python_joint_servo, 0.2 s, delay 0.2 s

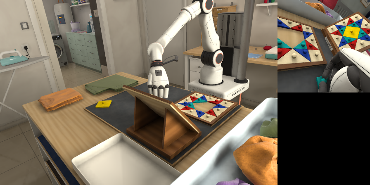R joints 6 11 114 34 51 -102, 593 69 19, 0 1 -100, 64 77 0, 1, tips 24 49 155, 26 81 157, 8 61 105, -14 57 93, -30 56 84. Torso joints 372. Base. Camera 1251 775 510, -53 -75 -40, -79 61 -10
arm.servo_j([0.105, 0.196, 1.981, 0.594, 0.883, -1.775])
arm.gripper.move(0.001)
arm.move_thumb(0.024, 0.049, 0.155)
arm.move_index(0.026, 0.081, 0.157)
arm.move_middle(0.008, 0.061, 0.105)
arm.move_ring(-0.014, 0.057, 0.093)
arm.move_little(-0.030, 0.056, 0.084)
torso.move(0.372)
base.move(0.000, 0.000, 0.000)

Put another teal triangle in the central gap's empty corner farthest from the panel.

arm.servo_j([0.105, 0.192, 1.980, 0.589, 0.888, -1.770])
arm.gripper.move(0.000)
arm.move_thumb(0.024, 0.053, 0.153)
arm.move_index(0.026, 0.078, 0.155)
arm.move_middle(0.009, 0.062, 0.097)
arm.move_ring(-0.014, 0.057, 0.087)
arm.move_little(-0.029, 0.057, 0.078)
